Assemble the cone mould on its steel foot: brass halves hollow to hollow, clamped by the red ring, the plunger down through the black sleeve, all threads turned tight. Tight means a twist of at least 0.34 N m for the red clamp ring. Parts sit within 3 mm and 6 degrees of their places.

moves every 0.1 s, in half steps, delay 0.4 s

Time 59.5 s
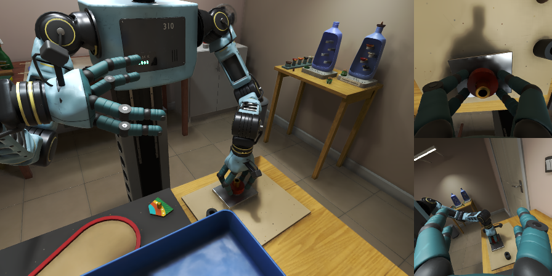C534 R475541343588507547542537417112t519434631i519566631m481566631r481434631e399587367 L530634386500600500414500449048t518532631i519468631m481468631r481532631e545589461

L500500503500474497500t500496500i500502500m500505500r500495500
Lt500501500i500499500m500505500r500498500
Lt500493498i500511497m500510497r500489497
Lt500479493i500532488m500530488r500470488
Lt500474490i500539482m500537482r500463482
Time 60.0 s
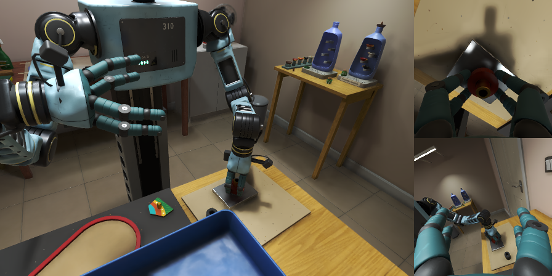C534 R475541343588507547542537417112t519434631i519566631m481566631r481434631e399587367 L530634386500600500470500404040t518528631i519472631m481473631r481527631e536594461

L501498502500508500500r500465483
L501498502500546500500t500474490i500539481m500536482r500464482
L501498502500590500500t499475491i500538481m500535483r500465483
L501498502498624501500t499473489i500541478m500538480r500462480
L503498500498638501500t499470487i500545474m500541476r500459476e555466495
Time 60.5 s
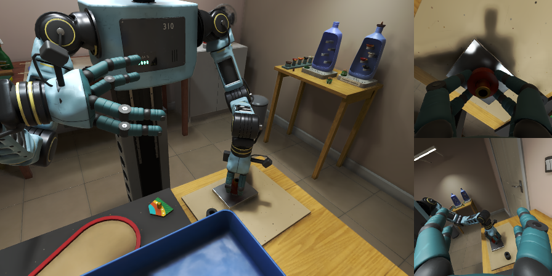C534 R475541343588507547542537417112t519434631i519566631m481566631r481434631e399587367 L530634386500600500472500404035t519525630i519474631m481476630r481523630e536594461

L503498500498642501500t499467484i500549469m500545471r500455471
L502498499500642500500
L500498500500642500500i500548469r500456471
L500498500500642500500
L500498500500642500500
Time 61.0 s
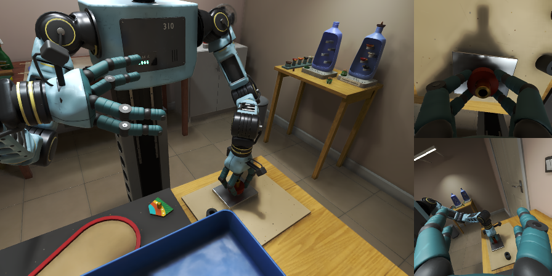C534 R476541343588507547542537417112t519434631i519566631m481566631r481434631e399587367 L530634386500600500416500445035t520525630i519474631m481477630r481523630e542590461

L498498501501642502500e538462488
L497498500501642502500
L496498501501642502500
L496500501500640500500
L497502502500640500500
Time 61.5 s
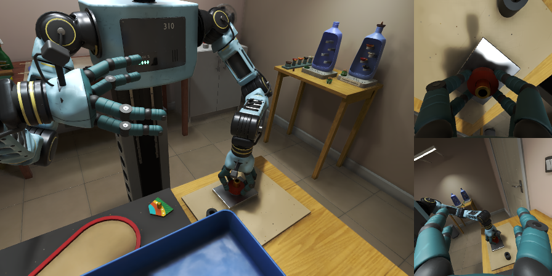C534 R476541343588507547542537417112t519434631i519566631m481566631r481434631e399587367 L530634386501600500410501544034t520525630i519474631m481477630r481522630e551583459

L497504502501640502500
L495506503501640502500
L495506503501642502500
L496508505500642500500
L496510505502642499500
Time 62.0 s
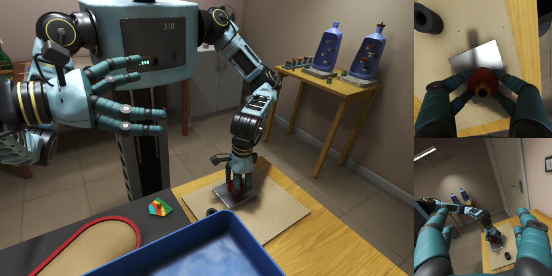C534 R476541343588507547542537417112t519434631i519566631m481566631r481434631e399587367 L531634385501600499492501600034t520524630i519474631m481477630r481522630e558576457

L496512505502636499500e514474485
L497512507502618499500
L497512507502592499500
L499512508502556499500t498468485i501548469m501544471r501456472
Li501548469m501544471r501456471
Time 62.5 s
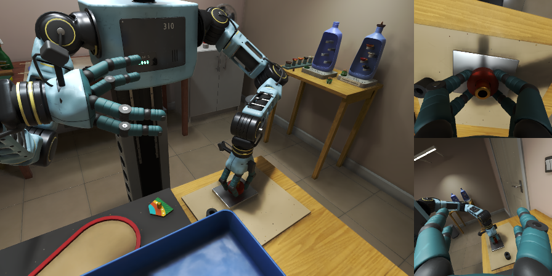C534 R475541343588507547542537417112t519434631i519566631m481566631r481434631e399587367 L530635385500600499582500558034t520524630i519474631m481477630r481522630e561571455

Li501548469m501544472r501456472
L499510508501502502500i501548469m501544472r501456472
Li501548469m501544471r501456471
Li501548469m501544471r501456471
L499512508502500499500i501548469m501544472r501456472
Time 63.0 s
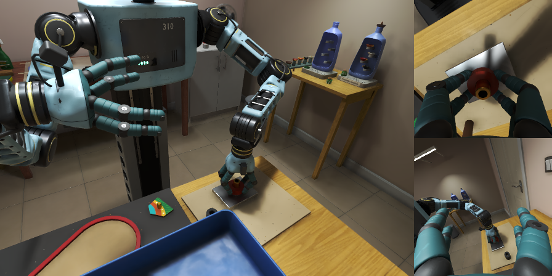C534 R475541343588507547542537417112t519434631i519566631m481566631r481434631e399587367 L530635385500600499600500509034t520525630i519474631m481478630r481522630e563567453

Li501548469m502544472r502456472
Li502548469m502544472r502456472
L499510508500506500500i502548469m502544471r502456471
L499512508500544500500i502548469m502544472r502456472
L499512508500582500500i502548469m502544472r502456472
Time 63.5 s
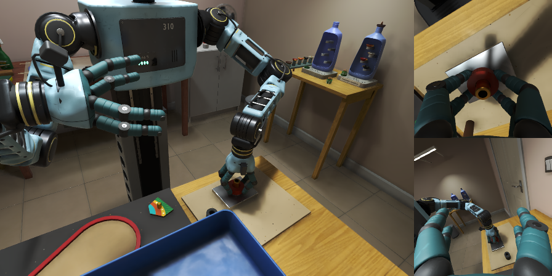C534 R475541343588507547542537417112t519434631i519566631m481566631r481434631e399587367 L530635385500600499600500508034t520525630i519474631m481477630r481522630e563567453

L499512508502596499500i502548469m502544471r502456472
L500512507502584499500i502548469m502544471r502456472
L501512509502552499500i502548469m502544472r502456472
Li502548469m502544472r502456472
L501512509500508500500i502548469m502544472r502456472
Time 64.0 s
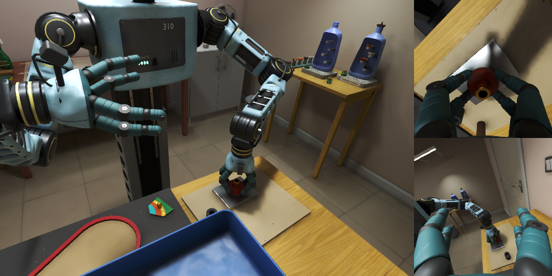C534 R475541343588507547542537417112t519434631i519566631m481566631r481434631e399587367 L530635385500600499598500480034t520525630i519474631m481478630r481522630e564566453

Li502548469m502544472r502456472
Li502548469m502544472r502456472
L501512509502506499500i502548469m502544471r502456472
L501512509502544499500i502548469m502544471r502456472
L503512508502582499500i502548469m502544472r502456472
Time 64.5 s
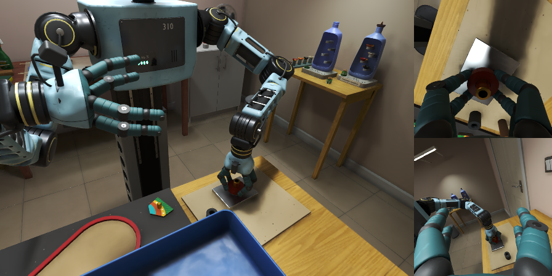C534 R475541343588507547542537417112t519434631i519566631m481566631r481434631e399587367 L530635385500600499587500451034t520525630i519474631m481478630r481522630e564564452

L503512508500596500500i502548469m502544472r502456472
L503512508500584500500i502548469m502544472r502456472
L502510506500552500500i502548469m502544472r502456472
L503510505500526500500i502548469m502544472r502456472
Li502548469m502543472r502456472
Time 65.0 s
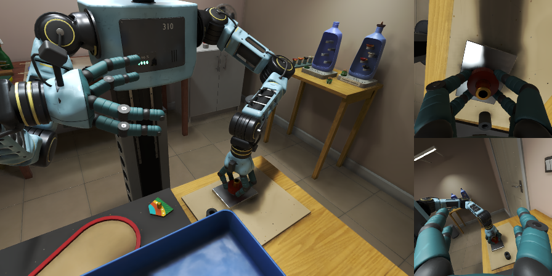C534 R475541343588507547542537417112t519434631i519566631m481566631r481434631e399587367 L530635385500600500570500429034t520525630i519474631m481478630r481522630e565564452

L502510503500506500500i502548469m503543472r503456472
Li503548469m503543472r503456472
Li503548469m503543472r503456472
L503510505500508500500t497469485i503548468m503543472r503456471
L502512503500522500500i503548468m503543472r503456471
L502514503500536500500i503548469m503543472r503456472
L501514504500534500500i503548469m503543472r503456472
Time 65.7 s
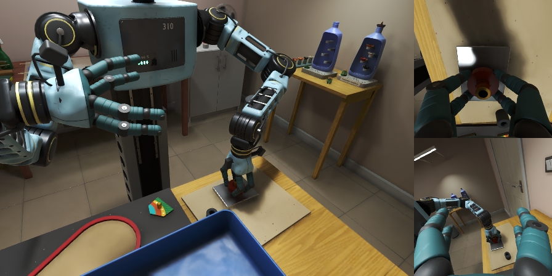C534 R475541343588507547542537417112t519434631i519566631m481566631r481434631e399587367 L530635385500600500547500412034t521524629i519474631m481478630r481522630e565562451

Li503548468m503543472r503456471
Li503548468m503543472r503456471
Li503548468m503543472r503456471
Lt498468485i500548470
L501512504t498475490i500539480m500535481r500464480
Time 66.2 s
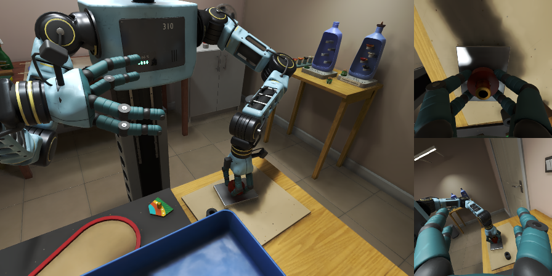C534 R475541343588507547542537417112t519434631i519566631m481566631r481434631e399587367 L530635385500600500534500406034t521524629i519474631m481478630r481522630e565561451

L501506504500504500500t499491498i500515496m500513496r500486496
L501500504500500500500t499501500i500499500m500499500r500501500
L501498504t499503500i500497500m500497500r500503500
Lt499504500i500496500m500496500r500504500
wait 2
Li500499500
L501498502i500501500
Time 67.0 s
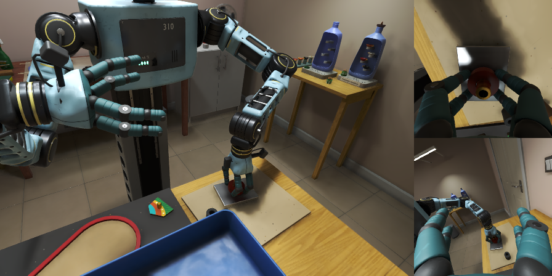C534 R476541343588507547542537417112t519434631i519566631m481566631r481434631e399587367 L530635385500600500534500406041t521528630i519471631m481475630r481526630e565561451

L501492502i500501500
L501482502
L500472503t500499500e506482498
L500464503t498501501m500499501
L500456503t498496500i500508499m500507499r500493499
L498454501t499489498i500518496m500517496r500482496
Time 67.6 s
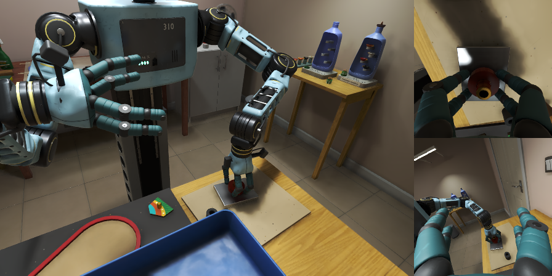C534 R475541343588507547542537417112t519434631i519566631m481566631r481434631e399587367 L530634386500600500533500406044t520530630i519470631m481473630r481528630e566561451

L498464497503506493500t500500501i500500501m500499501r500501501
L493478493505512487500m500492502r500507502
L488488486508520477500r500510502
L483492483508524473500
L479494478507528468500
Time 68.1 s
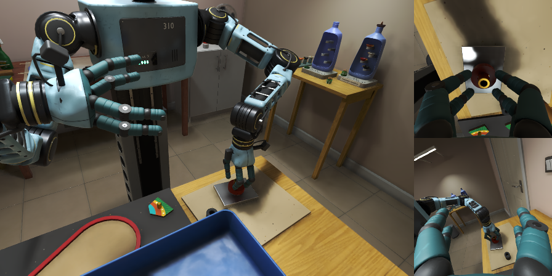C534 R475541343588507547542537417112t519434631i519566631m481566631r481434631e399587367 L530627386500600499533499406032t519525630i519477630m481479629r481521630e567557451

L477496475506528467500
L472496468505528465500
L470496465503528463500
L467498460502528464500
L465500458500528466500
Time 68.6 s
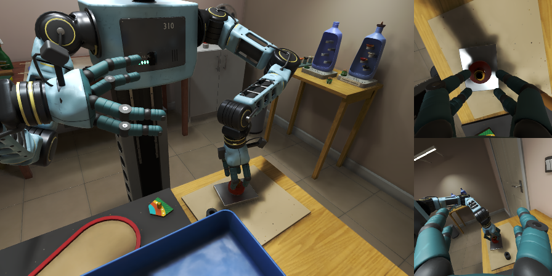C534 R476541343588507547542537417112t519434631i519566631m481566631r481434631e399587367 L528624383516599503520500402041t519529631i519472631m481472631r481528631e563556442

L466502455498528467500
L465502458496528466500
L467504460495528465500
L469504463493530466500
L471504466493530466500
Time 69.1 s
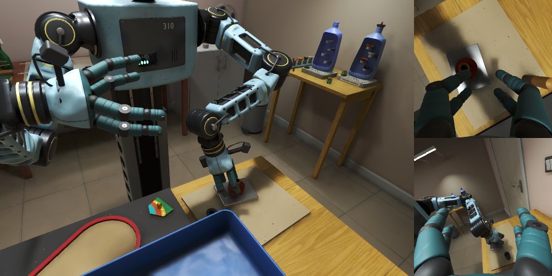C534 R475541343588507547542537417112t519434631i519566631m481566631r481434631e399587367 L522623374541591500499500400041t519529631i519472631m481472631r481528631e552555427

L475506471491530467500
L480506475490528468500
L483508480488528469500
L486508488488524472500
L490512493489520478500
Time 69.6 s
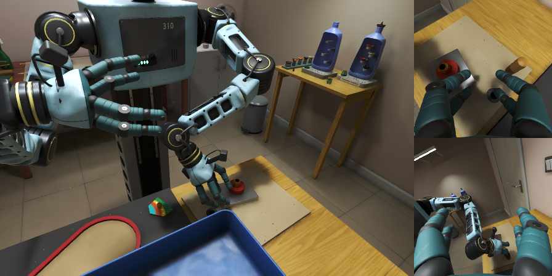C534 R475541343588507547542537417112t519434631i519566631m481566631r481434631e399587367 L516624365562578487478500402041t519529631i519472631m481472631r481528631e538554417

L493516497492512486500
L497518500
L500514503499502498500
hold
L502502503
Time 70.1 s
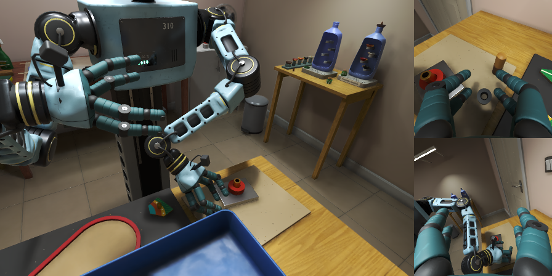C534 R475541343588507547542537417112t519434631i519566631m481566631r481434631e399587367 L512625360573561469460500408041t519529631i519472631m481472631r481528631e529556414

hold
L501500502
hold
hold
L500510503
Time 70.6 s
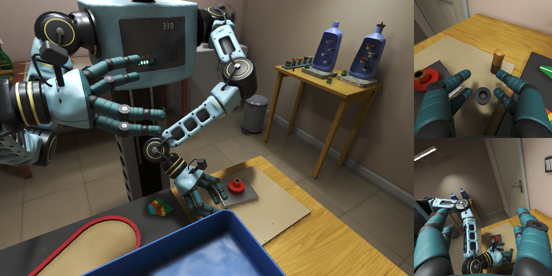C534 R475541343588507547542537417112t519434631i519566631m481566631r481434631e399587367 L512628360574558466458500409041t519529631i519472631m481472631r481528631e527557414

L497522502
L497528502
L498526504t500494500i500507500m500506500r500494500
L500520503t500488500i500512500m500512500r500488500
L500514503t500495500i500503500m500504500r500497500
Lt500496499i500507498m500507498r500493498
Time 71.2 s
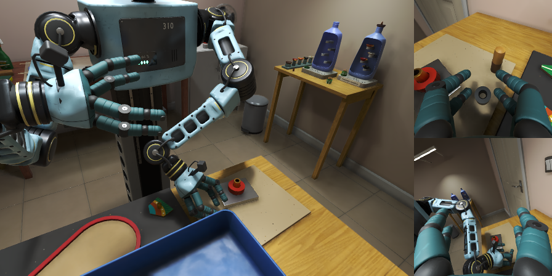C534 R475541343588507547542537417112t519434631i519566631m481566631r481434631e399587367 L512630360574558466458500409041t519529631i519472631m481472631r481528631e526558414

Lt500496498i500510496m500511496r500489496
L502500503t500494498i500512496m500513496r500486496
Lt500495498r500487496
Lt500498499
L501498502i500501499
